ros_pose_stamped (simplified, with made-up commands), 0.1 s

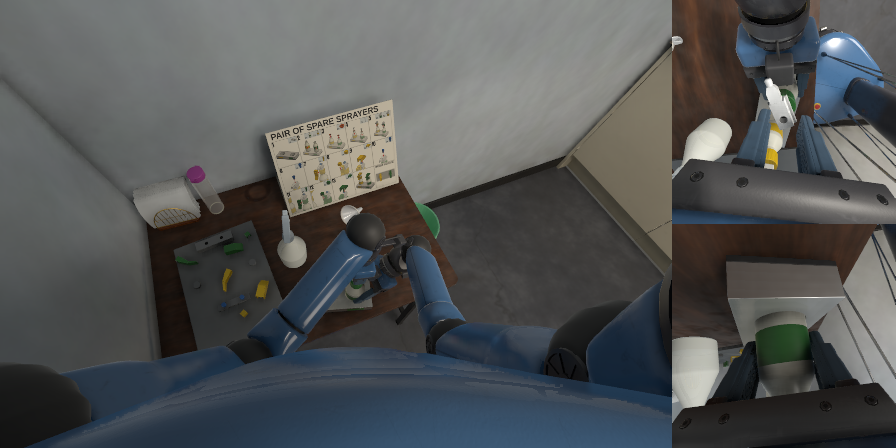R 364 -86 69, -23 74 -64, -95 -30 -1, 56. L 365 -89 210, -1 1 -100, -100 -3 1, 32. Base. Camera 94 -6 990, 47 -5 -88, -10 -100 0
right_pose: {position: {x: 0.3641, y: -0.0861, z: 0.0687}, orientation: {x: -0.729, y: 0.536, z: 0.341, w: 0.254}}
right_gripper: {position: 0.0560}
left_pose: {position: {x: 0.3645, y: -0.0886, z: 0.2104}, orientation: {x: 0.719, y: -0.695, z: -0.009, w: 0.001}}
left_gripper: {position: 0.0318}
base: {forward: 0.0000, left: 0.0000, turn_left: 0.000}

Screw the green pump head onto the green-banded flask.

right_pose: {position: {x: 0.3638, y: -0.0862, z: 0.0675}, orientation: {x: -0.729, y: 0.536, z: 0.341, w: 0.253}}
right_gripper: {position: 0.0462}
left_pose: {position: {x: 0.3645, y: -0.0896, z: 0.2062}, orientation: {x: 0.836, y: -0.549, z: -0.008, w: -0.003}}
base: {forward: -0.0001, left: 0.0001, turn_left: 0.000}
